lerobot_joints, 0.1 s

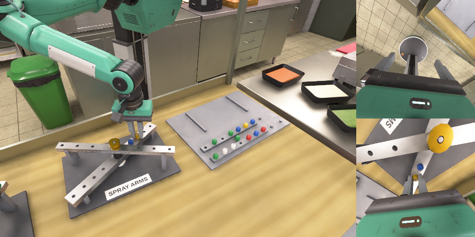R joints 40 89 -58 106 -96 73 -105, 442 -564 66, 1 0 -100, -85 -53 -1, 14. L joints 111 24 -81 123 -65 94 -79, 370 27 353, 1 0 -100, 0 -100 0, 110. Torso joints 713. Base. Camera 823 -899 549, -42 64 -65, 83 56 1
{"right_j1.pos": 40.5, "right_j2.pos": 89.1, "right_j3.pos": -57.7, "right_j4.pos": 105.9, "right_j5.pos": -95.7, "right_j6.pos": 73.1, "right_j7.pos": -104.7, "right_grip.pos": 13, "left_j1.pos": 110.6, "left_j2.pos": 23.9, "left_j3.pos": -80.8, "left_j4.pos": 122.6, "left_j5.pos": -65.2, "left_j6.pos": 93.9, "left_j7.pos": -78.9, "left_grip.pos": 100, "t1.pos": 712.7, "forward.pos": 0.0, "left.pos": 0.0, "turn_left.pos": 0.0}

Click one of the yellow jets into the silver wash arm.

{"right_j1.pos": 40.4, "right_j2.pos": 88.9, "right_j3.pos": -57.7, "right_j4.pos": 105.7, "right_j5.pos": -95.8, "right_j6.pos": 73.1, "right_j7.pos": -104.8, "right_grip.pos": 24, "left_j1.pos": 110.6, "left_j2.pos": 23.9, "left_j3.pos": -80.8, "left_j4.pos": 122.6, "left_j5.pos": -65.2, "left_j6.pos": 93.9, "left_j7.pos": -78.9, "left_grip.pos": 100, "t1.pos": 712.6, "forward.pos": 0.2, "left.pos": -0.1, "turn_left.pos": 0.0}
